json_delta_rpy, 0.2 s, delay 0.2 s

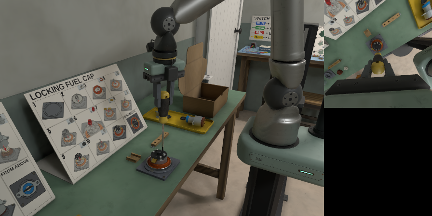R 302 -299 1040, -1 -2 -100, -89 46 0, 31. Base. Camera 915 37 1327, -80 -45 -40, -49 87 1

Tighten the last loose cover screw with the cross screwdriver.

{"arm": {"position": {"x": -0.9, "y": 1.0, "z": -4.1}, "rotation": {"roll": 0.0, "pitch": 0.1, "yaw": 15.9}, "grip": 0.00}}
